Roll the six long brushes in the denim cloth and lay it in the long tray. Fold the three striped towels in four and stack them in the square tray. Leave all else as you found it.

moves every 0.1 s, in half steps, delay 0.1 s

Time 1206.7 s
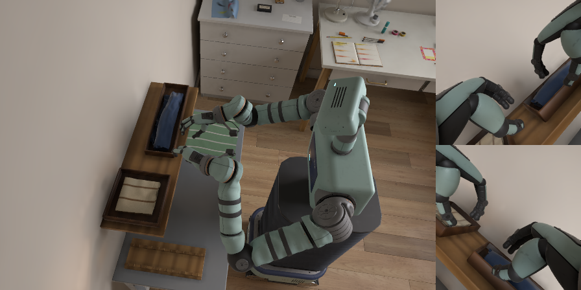C556 R485733420447583481416446499032t513517605i518562605m503562605e545769469 L480732395458583537579554470030t513482604i518439605m504440605e530759318

R568546531506514497500 L553538486498518492500
R556556535506514497500 L548544488495520493500
R540566538508514498500e548548533 L538552489495518493500
R528572541505516498500e552542550 L527558492495518493500
R521574541505516498500e555538553 L522562494493520492500
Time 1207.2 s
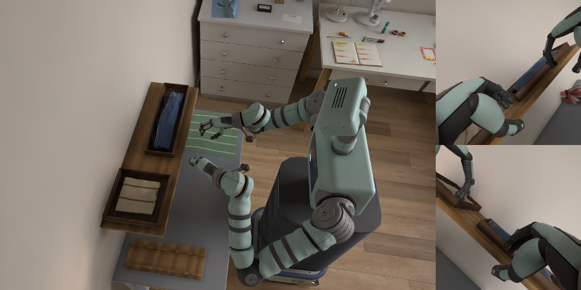C556 R500747428446584492416447506032t513517605i518562605m503562605e556783472 L494744391469586541576548457030t513482604i518439605m504439605e537766309

R518574542505514498500e558532553 L522562494495520493500
R518574542506514497500e559526554 L521562491496518491500
R516574541505514498500e559518554 L518562492495518493500
R505574541505514498500e555510553 L515560494493520492500
R492574544505514498500e545502550 L511556497492520493500
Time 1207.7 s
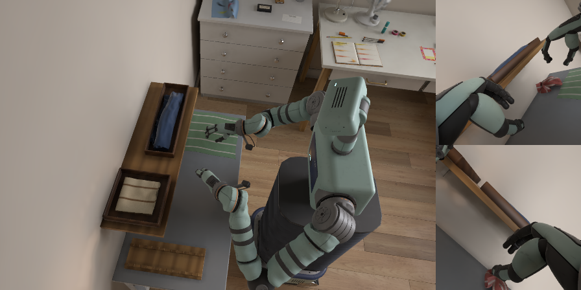C556 R505768440447585504417447515032t513517605i518562605m503562605e572791487 L499762389483590541570540441030t513482604i518439605m504439605e547776303

R480570544503512499500 L507552499491518495500
R470568543503508499500 L504550500491518495500
R465566542503508499500 L502546501493518496500e509512505
R465562542503508499500 L502544501493518496500e507514508
R470558538502508501500 L502540501492516498500
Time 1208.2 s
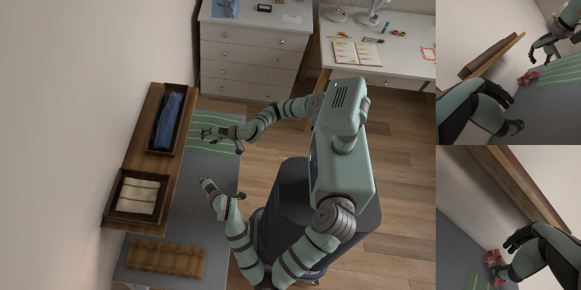C556 R498788452448585512418447522032t513517605i518562605m503562605e582790498 L501777388495593536560532427030t513482604i518439605m504439605e552780302

R473550533500508500500e502492513 L500536500492514498500
R480536523 L500526500495510497500
R487522516500502500500 L503516499497506498500
R495510509502502501500 L503506499
hold
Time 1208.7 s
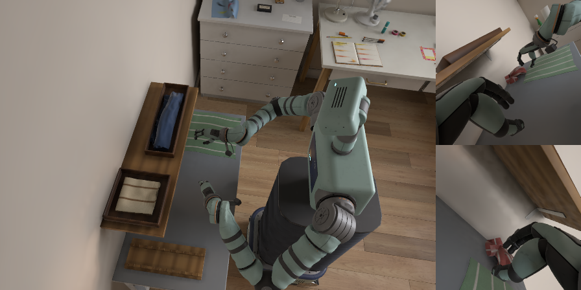C556 R491801460449585516419447526032t513517605i518562605m503562605e583788502 L501786388501595531552526419030t513482604i518439605m504439605e552782303

hold
hold
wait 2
R499496497
hold
hold
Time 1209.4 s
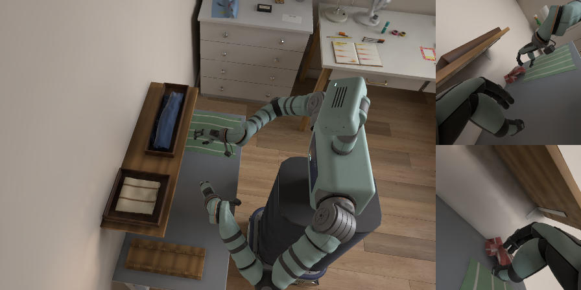C556 R491802460449585516419447526032t513517605i518562605m503562605e583788501 L501787388501595531552526419030t513482604i518439605m504439605e552782303

R502496501
hold
R500498500500502500500
R491502500501506503500
R479506500503514504500
R467510498503522506500
R456512496506526510500
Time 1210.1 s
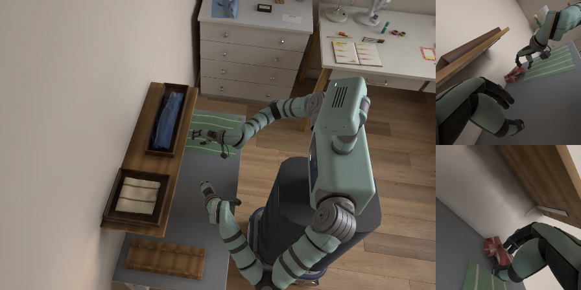C556 R487803461449583521423445531032t513517605i518562605m503562605e581790498 L501786388501595531552526419030t513482604i518439605m504439605e552782303

R454514497508528511500e458508440
R454514497506528510500
R453514499506528510500
R453516502506530510500
R458516506506528510500
